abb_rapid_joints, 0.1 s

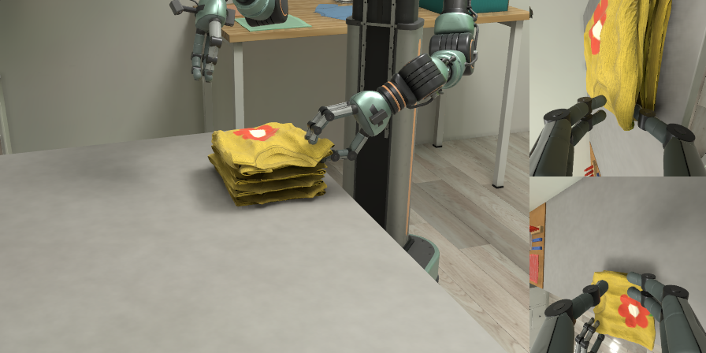R joints 53 -16 68 -5 -88 142, 744 -68 1013, 53 18 -83, -54 -68 -49, 25, tips 0 -22 146, 12 21 147, -12 21 146. L joints 31 9 69 56 -63 -58, 716 162 885, 59 -63 -50, -34 36 -87, 32, tips 0 25 145, 12 -24 146, -12 -24 147. Torso joints 682. Base. Camera 1941 689 1379, -82 -43 -39, -46 89 -1
T_ROB_R: MoveAbsJ [53.0,-15.8,67.9,-4.5,-87.9,141.6], vmax, fine, tool0;
T_ROB_R: g_MoveTo 25.2;
T_ROB_R: Set_thumb [0.0,-21.6,145.7];
T_ROB_R: Set_index [11.5,20.8,146.6];
T_ROB_R: Set_middle [-11.5,20.6,146.5];
T_ROB_L: MoveAbsJ [31.0,9.0,69.3,56.3,-62.6,-58.1], vmax, fine, tool0;
T_ROB_L: g_MoveTo 31.5;
T_ROB_L: Set_thumb [0.0,25.1,145.3];
T_ROB_L: Set_index [11.5,-23.5,146.3];
T_ROB_L: Set_middle [-11.5,-23.5,146.6];
Set_torso [681.9];
Set_base [0.0,0.0,0.0];

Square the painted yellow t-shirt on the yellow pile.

T_ROB_R: MoveAbsJ [52.9,-15.9,68.0,-4.6,-87.9,141.6], vmax, fine, tool0;
T_ROB_R: g_MoveTo 25.5;
T_ROB_R: Set_thumb [0.0,-21.9,145.8];
T_ROB_R: Set_index [11.5,21.1,147.0];
T_ROB_R: Set_middle [-11.5,20.5,147.1];
T_ROB_L: MoveAbsJ [30.5,9.5,70.5,56.0,-63.3,-57.4], vmax, fine, tool0;
T_ROB_L: g_MoveTo 45.5;
T_ROB_L: Set_thumb [0.0,32.1,145.3];
T_ROB_L: Set_index [11.5,-31.5,146.3];
T_ROB_L: Set_middle [-11.5,-31.6,146.6];
Set_base [-0.1,0.0,0.0];
